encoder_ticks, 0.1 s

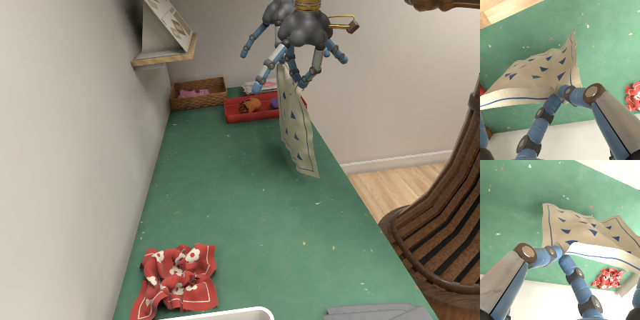R joints 42 98 -102 106 95 -68 -3, 680 -138 357, 6 14 -99, 42 89 15, 0, tips 0 -9 178, 140 0 161, 0 11 178, -141 0 161. L joints 40 76 -84 106 78 -92 0, 677 103 357, 7 -12 -99, -44 89 -14, 0, tips 0 10 179, 153 0 151, 2 -9 175, -140 0 160. Torso joints 481. Base. Camera 866 932 644, 0 -85 -52, -99 7 -10
2526,3162,888,3250,3129,1274,2017,0,0,-9,178,140,0,161,0,11,178,-141,0,161,2505,2914,1097,3251,2934,1006,2051,0,0,10,179,153,0,151,2,-9,175,-140,0,160,481,0,0,2048

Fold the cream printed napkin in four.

2521,3161,887,3244,3130,1272,2016,0,0,-5,176,141,0,160,0,-1,171,-140,0,161,2507,2913,1097,3246,2935,1007,2046,0,0,5,176,153,0,150,1,0,170,-140,0,160,481,-3,-3,2048
